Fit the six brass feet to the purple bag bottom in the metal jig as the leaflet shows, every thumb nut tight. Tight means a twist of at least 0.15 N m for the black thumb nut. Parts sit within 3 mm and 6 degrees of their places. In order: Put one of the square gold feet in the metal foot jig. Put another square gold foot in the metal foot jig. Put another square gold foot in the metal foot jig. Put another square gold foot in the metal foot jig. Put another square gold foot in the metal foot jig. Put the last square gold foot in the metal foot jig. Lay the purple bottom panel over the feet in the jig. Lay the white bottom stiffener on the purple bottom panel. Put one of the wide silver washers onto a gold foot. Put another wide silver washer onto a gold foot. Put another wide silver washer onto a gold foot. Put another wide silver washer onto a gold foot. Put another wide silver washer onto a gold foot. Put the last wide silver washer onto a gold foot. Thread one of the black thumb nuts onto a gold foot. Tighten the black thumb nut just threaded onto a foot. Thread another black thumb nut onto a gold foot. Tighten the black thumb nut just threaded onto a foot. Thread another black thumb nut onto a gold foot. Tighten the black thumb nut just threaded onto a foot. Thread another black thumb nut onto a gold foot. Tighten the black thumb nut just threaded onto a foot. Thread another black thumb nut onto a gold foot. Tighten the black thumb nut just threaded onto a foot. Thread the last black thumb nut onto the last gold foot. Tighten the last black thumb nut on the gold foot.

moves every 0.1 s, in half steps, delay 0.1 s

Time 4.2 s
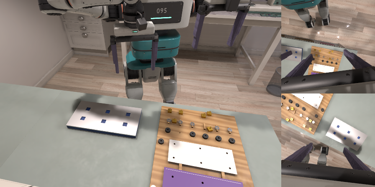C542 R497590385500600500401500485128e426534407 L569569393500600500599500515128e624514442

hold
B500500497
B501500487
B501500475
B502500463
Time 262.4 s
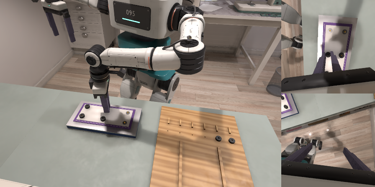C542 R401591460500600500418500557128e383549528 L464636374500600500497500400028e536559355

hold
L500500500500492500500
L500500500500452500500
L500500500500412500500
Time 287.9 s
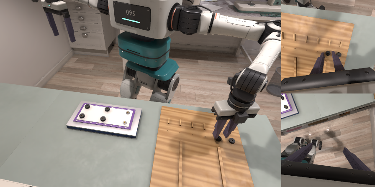C542 R401591460500600500418500557128e383549528 L579639341501600500600499509031e625560398

L500520500
L500512500498500502469
L500506500
L500502500500500500500
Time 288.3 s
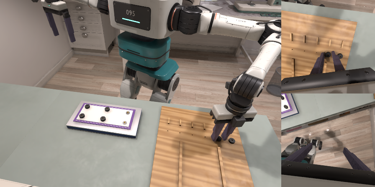C542 R401591460500600500418500557128e383549528 L579642340500600500600500509031e625560399

hold
hold
hold
L500498500
L500484500
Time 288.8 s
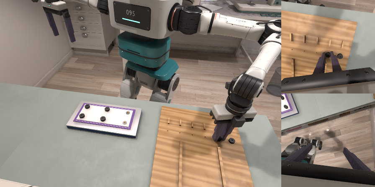C542 R401591460500600500418500557128e383549528 L579642340500600500600500509020e625560398

L498468500500494500500
L488454502500464500500
L475446505500434500500e495506493
L453456508500418500500e489506476
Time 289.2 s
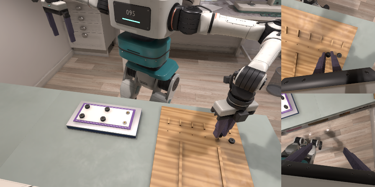C542 R401590460500600500418500557128e383549528 L576632341500600499594500535020e625561398

L434472509502410500500
L426486512502408500500
L422494514500408500500
L422500514500406500500
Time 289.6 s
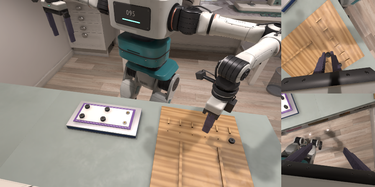C542 R401591460500600500418500557128e383549528 L560628344501600500549500587020e620560389

L422500512500406502500
L422500512500406502500
L422500512500406502500
Re500500498 L422500512498406500500e452488449
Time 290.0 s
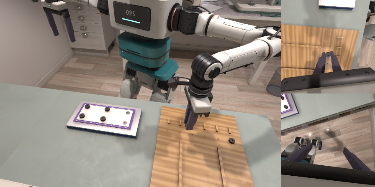C542 R401591460500600500418500557128e383549528 L545628346501600500488500599020e613559380

L422502514500408500500
L422500512500408502500
L424500512500406502500
L422500512498406500500
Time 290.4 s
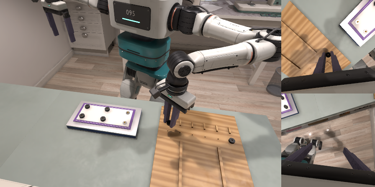C542 R401591460500600500418500557128e383549528 L526628349500600500420500561020e598557367

L422500514500406500500e431492459
L422500514500406502500e430492465
L424500512500406502500e428494468
L424500512500408500500e427494472
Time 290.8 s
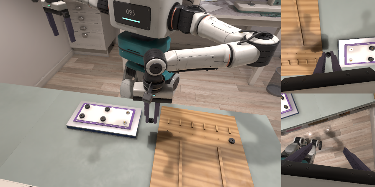C542 R401591460500600500418500557128e383549528 L510629352500600500400500502020e586555360

L422500512498408500500
L424504512498408500500
L426504510500412502500
L440512510500428502500
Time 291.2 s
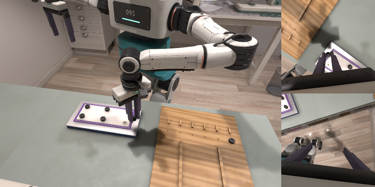C542 R401591460500600500418500557128e383549528 L491629355501600500428501431020e565555354

L459518509500448500500
L477520503500474500500
L492520501500492502500
L500514500
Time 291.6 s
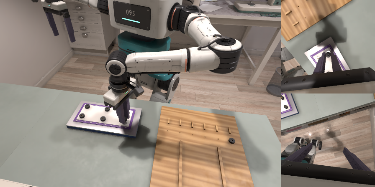C542 R401591460500600500418500557128e383549528 L485633356500600500447500415020e559557353

L500504500
hold
hold
L502502498
L502506498
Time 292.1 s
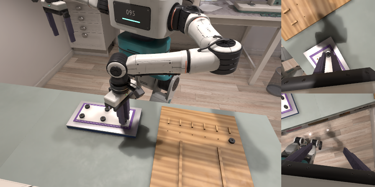C542 R401591460500600500418500557128e383549528 L485634356500600500447500415020e560557353

L502508498
L500508500
hold
hold
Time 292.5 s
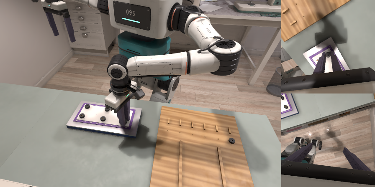C542 R401591460500600500418500557128e383549528 L485635356500600500447500415020e560558353

L500500500500546500500e500494500
L500502500500594500500
L500502500500608500500
L500500500500608500500
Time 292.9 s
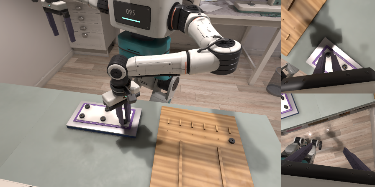C542 R401591460500600500418500557128e383549528 L485635356500600500410500457020e559558353

Re500502500 L500500500500608502500e500496500
L500502500500608502500
L500500500500608500500
L500500500500610500500
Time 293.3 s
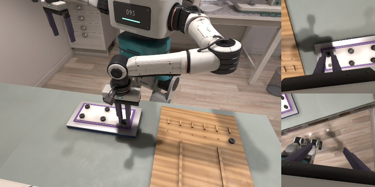C542 R401591460500600500418500557128e383549528 L485635356500600500404500528020e559557353

L500502500500610500500
L500502500500608500500e502498500
L500500500502608500500
L500500500502608500500
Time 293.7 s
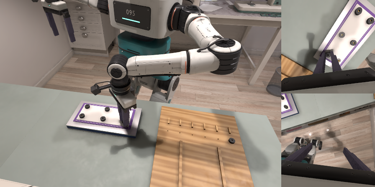C542 R401591460500600500418500557128e383549528 L485635356500600500466500594020e559557353

L502500500500608500500
L502502500500608500500e500496500
L502502500500608498500
L502500500500610498500
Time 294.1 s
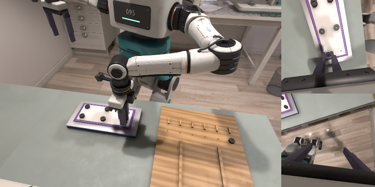C542 R401590460500600500418500557128e383549528 L485635356499600500537500593020e560557353

L502500498500610500500
L502502498500608500500
L502500498500608498500
L500500498498608498500e494494501
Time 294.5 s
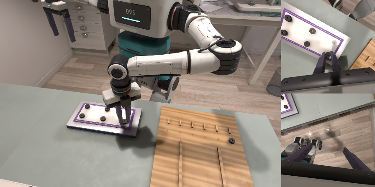C542 R401591460500600500418500557128e383549528 L485635356500600500597500524020e560558353

L500500498498608500500
L500500498500608500500
L500500498500608500500
L500500498498610500500e500494500
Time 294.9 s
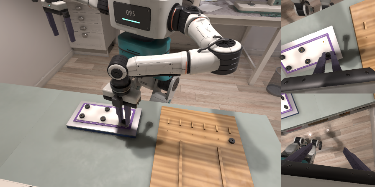C542 R401590460500600500418500557128e383549528 L485635356500600501588501453020e560558353

L500500498498610500500
L500500498498600500510
L500500498498562500509
hold
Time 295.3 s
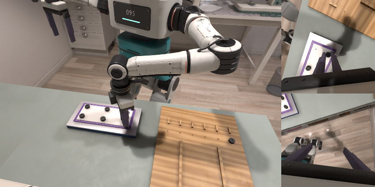C542 R401591460500600500418500557128e383549528 L485636356500600500531500405020e560557353

L498500500500504500500
L500500500500492500500
L500502500500454500500
L500502500500414500500
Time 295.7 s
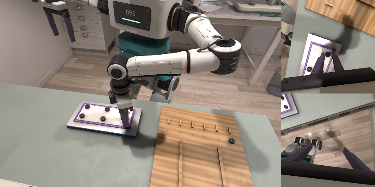C542 R401591460500600500418500557128e383549528 L485636356500600500534500406029e559557353

L500500500500396500500e500498500
L500498500500394500500
L500500500500394500500
L500502500500394500500e500500500
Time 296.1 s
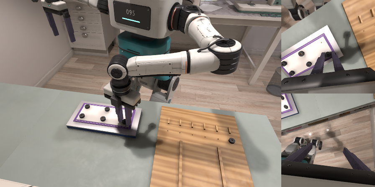C542 R401591460500600500418500557128e383549528 L485636356500600500594500467029e559558353

L500500500500394500500
L500498502500394500500
Re500502500 L500500502500394500500e498496500
L500500500500394500500
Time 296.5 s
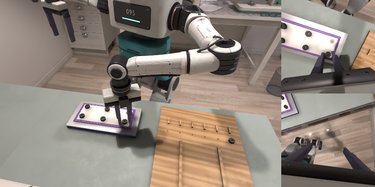C542 R401591460500600500418500557128e383549528 L485636356500600500593500537029e559558353

L500500500500394500500
L500500500500394500500
L500500500500394500500
L500500500500394500500e502498500
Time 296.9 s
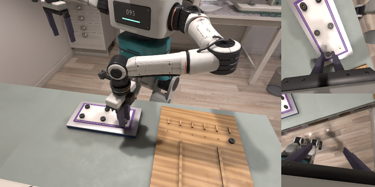C542 R401591460500600500418500557128e383549528 L485636356500600500536500593029e559558353

L500500500500392500500
L500500498498392500500
L500500498498394500500
Re500502500 L500500500500394500500e500496500
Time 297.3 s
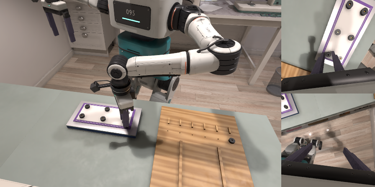C542 R401591460500600500418500557128e383549528 L485636356500600500447501585029e559558353

L500500502500394500500
L498500500500394500500
L500500500500394500500
L500500500500394500500
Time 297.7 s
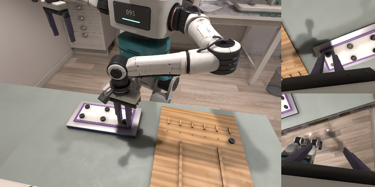C542 R401591460500600500418500557128e383549528 L485636356500600500402500519029e559558353

L500500500500394500500e502496500
L500500500500394500500
L500500500498394500500
L500500500500402498471
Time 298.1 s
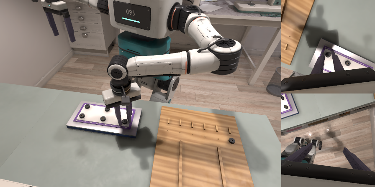C542 R401591460500600500418500557128e383549528 L485636356500600500413500450029e560557353

L500500500500440500500
L500500500500478500500
hold
hold
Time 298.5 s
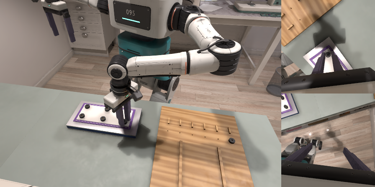C542 R401591460500600500418500557128e383549528 L485636356500600500438500421021e559558353

hold
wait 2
L500500500500546500500
Re500502500 L500500500500594500500e500494500
L500500500500608500500
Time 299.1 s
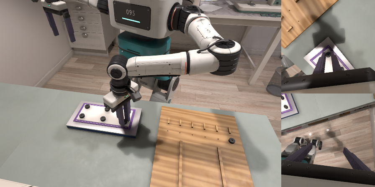C542 R401591460500600500418500557128e383549528 L485636356500600500427500431021e559558353

L500500500500608500500
L500500500500608500500
L500500500500608500500
L500500500500610500500e502494500
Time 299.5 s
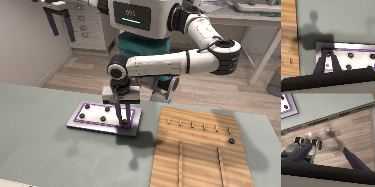C542 R401591460500600500418500557128e383549528 L485636356500600500402500518021e559558353

L502500500500610500500
L502500500500608500500
L502500500500608498500
L502500500500608498500
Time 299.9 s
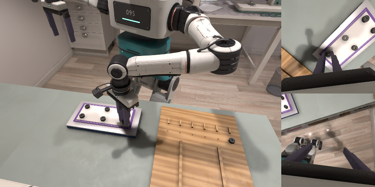C542 R401591460500600500418500557128e383549528 L485636356500600500448500585021e559558353

L502500498500608500500e500498500
L502500498500608500500
L502500498500608498500
L502500498500608498500
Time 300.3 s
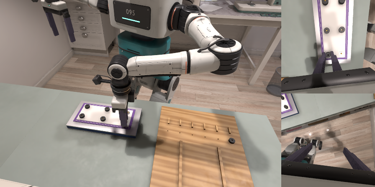C542 R401591460500600500418500557128e383548528 L485636356499600500528500596021e559558353

Re500502500 L500500498500610500500e498494500
L500500498500610500500
L500500498498608500500
L500500498498608500500
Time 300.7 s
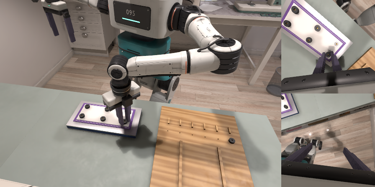C542 R401591460500600500418500557128e383549528 L485636356500600501590500543021e559557353

L500500498500608500500
L500500498500608500500
L500500498498608500500e500496500
L500500498498610500500
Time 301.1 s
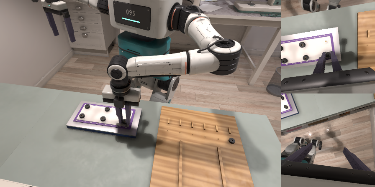C542 R401591460500600500418500557128e383549528 L485636356500600500593500462021e559558353

L498500498500610500500
L498500498500608500500
Re500502500 L498500498500600502510e500494500
L500500500500562502508
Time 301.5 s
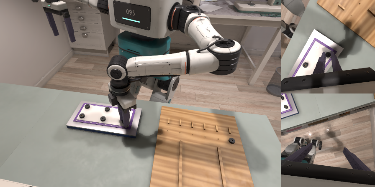C542 R401591460500600500418500557128e383549528 L485636356501600500535500406021e559557353

L500500500498522502500
hold
L500500500500492500500
L500500500500452500500
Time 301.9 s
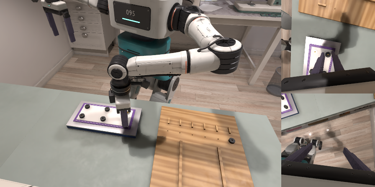C542 R401591460500600500418500557128e383549528 L485636356500600500516500401029e560557353

L500502500500412500500
L500500500500394500500
L500500500500392500500
L500500500500392500500e500498500
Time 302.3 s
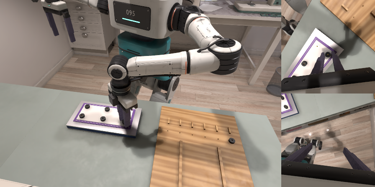C542 R401591460500600500418500557128e383549528 L485636356500600500574500433029e560558353

L500500500500392500500
L498500500500392500500
L500500500500390500500e500500500
L500500500500390500500
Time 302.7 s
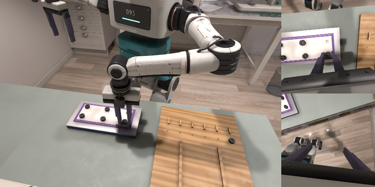C542 R401591460500600500418500557128e383549528 L485636356500600499600500499029e559558353

L500500502500392500500
Re500502500 L500500502500392500500e500496500
L500500500500392500500
L500500500500392500500
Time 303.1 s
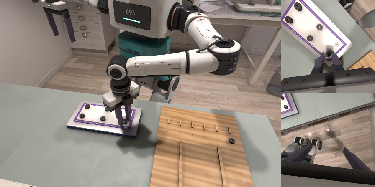C542 R401591460500600500418500557128e383549528 L485636356501600500559500581029e559557353

L500500500500392502500
L500500500500392500500
L500500500500392500500e500496500
L500500500498392500500
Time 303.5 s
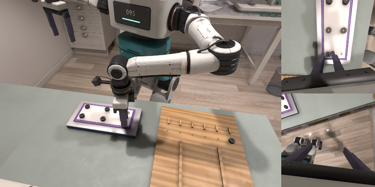C542 R401590460500600500418500557128e383549528 L485636356500600500490500600029e559558353

L500500500498392500500
L500500500500392500500
Re500502500 L500500500500390500500e500496500
L500500500500390500500
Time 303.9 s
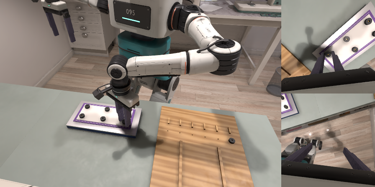C542 R401591460500600500418500557128e383548528 L485636356500600500414500551029e559558353

L500500500500392500500
L500500500500392500500
L500500500500392500500
L500500500500392500500e498496502
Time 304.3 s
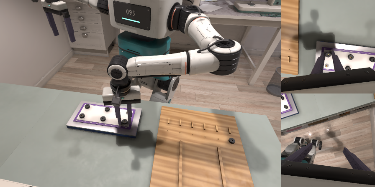C542 R401591460500600500418500557128e383548528 L485636356500600500405500470029e560558353

L500500500500400500471
L500500500500438500500
L500500500500478500500
hold
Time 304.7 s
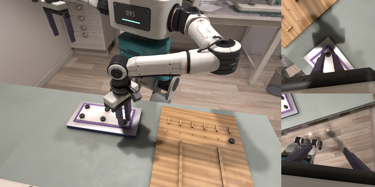C542 R401590460500600500418500557128e383549528 L485636356500600500437500422021e560558353

hold
hold
hold
L500500500500546500500
L500500500500592500500
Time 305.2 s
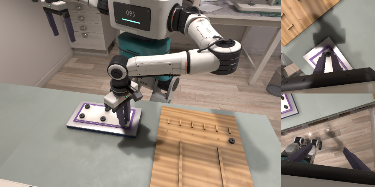C542 R401591460500600500418500557128e383549528 L485636356500600500438500422021e559558353

L500500500500608500500
L500500500500608500500e500494500
L500500500500608500500
L500500500500608500500
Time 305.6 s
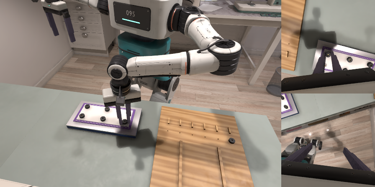C542 R401590460500600500418500557128e383549528 L485636356500600500400500497021e559557353

L500500500500610500500
L500500500500610500500
L500500500500608500500e502494500
L500500498500608500500
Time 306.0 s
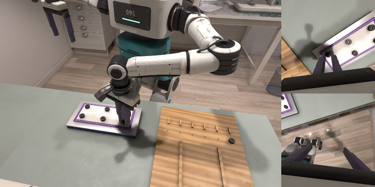C542 R401591460500600500418500557128e383549528 L485636356500600500431500573021e559557353

L500500498500608500500
L500500498500608500500
L500500498500610500500
L500500498500610500500
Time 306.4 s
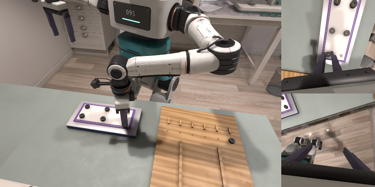C542 R401591460500600500418500557128e383549528 L485636356500600500508500600021e559558353

L500500498500608500500e502496500
L500500498500608500500
L500500498498608500500
L500500498498608500500
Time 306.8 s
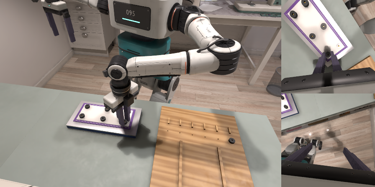C542 R401591460500600500418500557128e383549528 L485636356500600500579500561021e559558353

L500500498500608500500e502494500
L500500498500608500500
L500500498500610500500
L500500498500610500500
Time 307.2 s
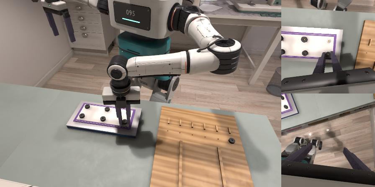C542 R401591460500600500418500557128e383549528 L485636356500600500600500493021e559557353

L500500500500608500500
L500500500498608502500e502496500
L500500500498610502500
L500500498500602500510
